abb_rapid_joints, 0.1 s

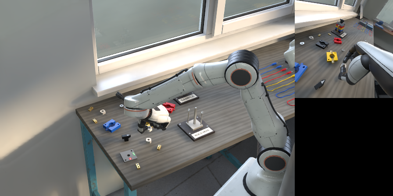R joints -27 21 106 -66 86 124, 585 84 57, 24 -6 -97, -12 -99 3, 7, tips 25 46 155, 25 84 157, 9 64 89, -14 61 79, -31 59 72. Torso joints 348. Base. Camera -245 1021 1128, 54 -60 -59, -74 -67 0
MoveAbsJ [-26.9,20.6,106.2,-66.1,85.6,123.5], vmax, fine, tool0;
g_MoveTo 6.6;
Set_thumb [24.6,46.2,155.2];
Set_index [25.3,83.9,157.1];
Set_middle [8.8,64.2,88.8];
Set_ring [-14.2,61.1,79.4];
Set_little [-31.1,59.2,72.4];
Set_torso [348.1];
Set_base [0.0,0.0,0.0];

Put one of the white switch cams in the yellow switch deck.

MoveAbsJ [-22.4,27.0,97.7,-67.1,89.9,123.0], vmax, fine, tool0;
g_MoveTo 0.0;
Set_thumb [25.4,56.6,150.8];
Set_index [27.3,74.6,152.8];
Set_middle [8.9,63.4,89.4];
Set_ring [-14.4,61.5,79.0];
Set_little [-30.2,58.6,72.5];
